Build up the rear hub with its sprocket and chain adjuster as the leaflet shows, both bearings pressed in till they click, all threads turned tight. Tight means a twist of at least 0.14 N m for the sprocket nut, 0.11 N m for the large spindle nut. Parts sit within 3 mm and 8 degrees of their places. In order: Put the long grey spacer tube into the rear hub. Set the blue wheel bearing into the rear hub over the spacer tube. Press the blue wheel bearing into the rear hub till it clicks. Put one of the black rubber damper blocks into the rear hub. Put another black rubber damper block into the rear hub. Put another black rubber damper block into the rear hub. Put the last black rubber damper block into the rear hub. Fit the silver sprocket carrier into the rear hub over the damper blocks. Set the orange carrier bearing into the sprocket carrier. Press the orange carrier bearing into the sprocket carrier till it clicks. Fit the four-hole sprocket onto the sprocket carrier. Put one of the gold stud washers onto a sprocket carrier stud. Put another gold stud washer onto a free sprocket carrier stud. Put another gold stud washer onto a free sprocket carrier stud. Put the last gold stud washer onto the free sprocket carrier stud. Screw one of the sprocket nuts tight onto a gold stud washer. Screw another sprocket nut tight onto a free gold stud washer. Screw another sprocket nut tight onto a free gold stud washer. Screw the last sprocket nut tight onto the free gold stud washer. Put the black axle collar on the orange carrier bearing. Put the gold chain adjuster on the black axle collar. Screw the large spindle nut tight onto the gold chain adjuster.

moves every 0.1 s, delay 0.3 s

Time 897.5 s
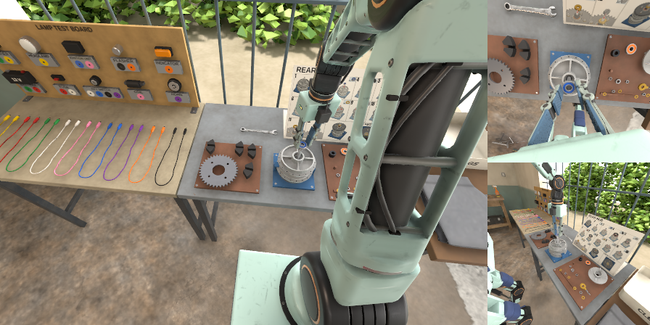C555 R553631368500600500597500525031e538505301

R500528500
R500523500
R500515500
R500507500
R500502500
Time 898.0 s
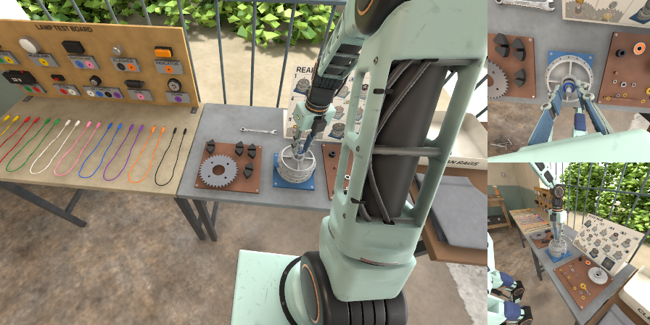C555 R553641368500600500597500525031e538509307

hold
hold
R500500500500500500507
hold
hold
hold
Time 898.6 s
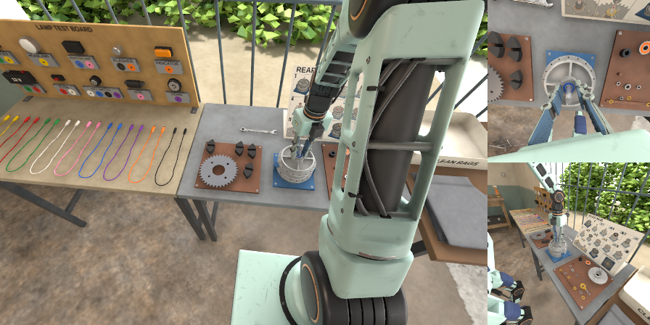C555 R553646368500600500597500525031e538511310

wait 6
R500498500
R500497500500500500478
R500497500
hold
hold
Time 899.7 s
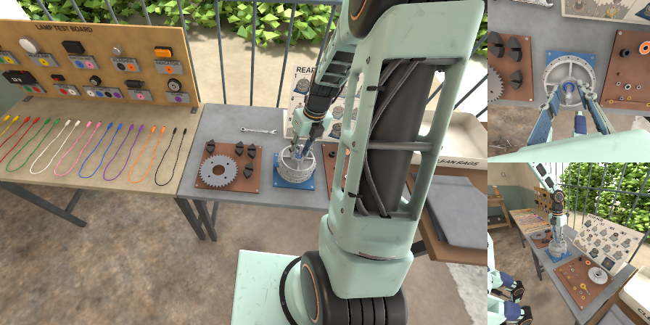C555 R553645368500600500597500525038e538510309

hold
hold
R500501500
R500503500
R500504500
R500504500
